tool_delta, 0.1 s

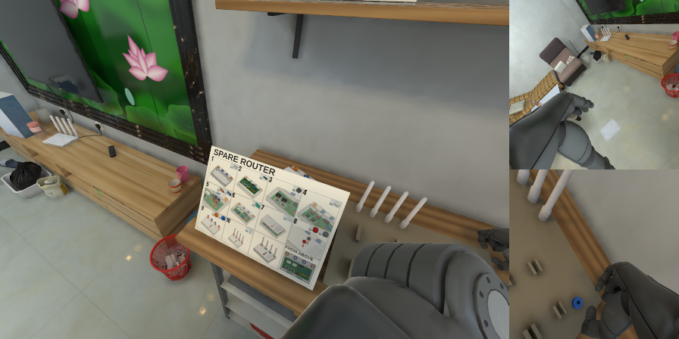R 700 585 296, 17 98 -1, 10 -1 99, 16, tips 17 25 106, 17 68 108, 7 43 74, -10 40 66, -22 39 60. L -512 214 -119, 0 100 0, 76 0 -65, 96, tips 15 12 123, 21 -106 124, 4 -106 125, -13 -107 122, -28 -104 102. Base. Head -39 40. Camera 639, 1 66 75, 100 -1 0

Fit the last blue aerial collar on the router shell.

R501500506500500500501t500499500i500501500m500500500r500500499l500500500 L500500500 B500500500
